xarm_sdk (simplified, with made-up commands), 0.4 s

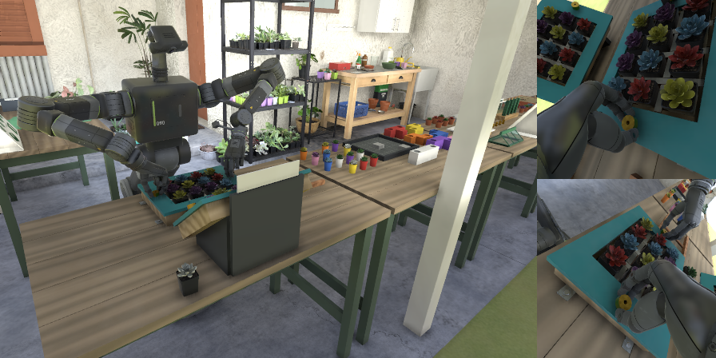R 428 -207 74, 0 0 -100, -19 98 0, 17, tips 14 30 124, 24 62 125, 6 62 125, -10 41 57, -21 41 52. L 428 106 75, -1 0 -100, -70 72 1, 17, tips 16 -31 124, 24 -63 125, 5 -62 125, -10 -41 57, -22 -41 52. Base. Camera 1520 -559 627, -72 56 -41, 61 80 3
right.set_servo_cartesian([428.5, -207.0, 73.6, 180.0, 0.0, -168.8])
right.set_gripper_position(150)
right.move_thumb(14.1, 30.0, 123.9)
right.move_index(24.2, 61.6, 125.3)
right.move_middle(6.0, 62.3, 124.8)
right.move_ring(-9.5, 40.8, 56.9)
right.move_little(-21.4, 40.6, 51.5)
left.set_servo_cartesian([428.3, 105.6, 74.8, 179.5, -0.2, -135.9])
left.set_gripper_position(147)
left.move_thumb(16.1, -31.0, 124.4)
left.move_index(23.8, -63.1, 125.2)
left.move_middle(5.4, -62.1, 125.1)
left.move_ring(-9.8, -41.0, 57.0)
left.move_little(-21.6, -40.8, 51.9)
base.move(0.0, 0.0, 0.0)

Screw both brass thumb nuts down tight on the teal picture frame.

right.set_servo_cartesian([428.2, -207.5, 74.4, 179.8, 0.0, -188.4])
right.set_gripper_position(18)
right.move_thumb(17.2, 46.9, 119.0)
right.move_index(22.4, 52.8, 122.4)
right.move_middle(5.9, 56.3, 122.6)
right.move_ring(-10.1, 43.5, 55.2)
right.move_little(-21.3, 41.5, 50.7)
left.set_servo_cartesian([428.9, 105.7, 75.3, 179.6, -0.1, -155.6])
left.set_gripper_position(13)
left.move_thumb(15.4, -47.9, 119.5)
left.move_index(22.1, -54.2, 122.3)
left.move_middle(5.4, -53.4, 121.1)
left.move_ring(-10.2, -43.5, 55.6)
left.move_little(-21.2, -40.7, 51.9)
base.move(0.0, 0.1, 0.0)
